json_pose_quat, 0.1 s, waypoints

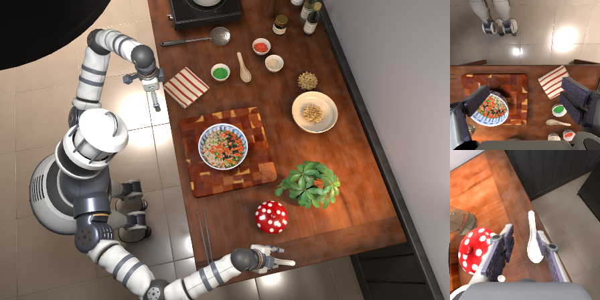R 639 -410 125, 58 -6 -81, -39 -90 -21, 43. L 334 231 291, 0 0 -100, 0 100 0, 120. Camera 423 -422 1382, 10 33 -94, 98 -22 2
{"right": {"position": [0.639, -0.410, 0.125], "rotation": [0.041, -0.926, 0.222, -0.304], "gripper": 0.043}, "left": {"position": [0.334, 0.231, 0.291], "rotation": [0.001, 0.000, 1.000, 0.000], "gripper": 0.120}}

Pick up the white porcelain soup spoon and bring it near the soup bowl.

{"right": {"position": [0.674, -0.433, 0.105], "rotation": [-0.048, -0.937, 0.160, -0.307]}, "left": {"rotation": [0.000, 0.000, 1.000, 0.000]}}
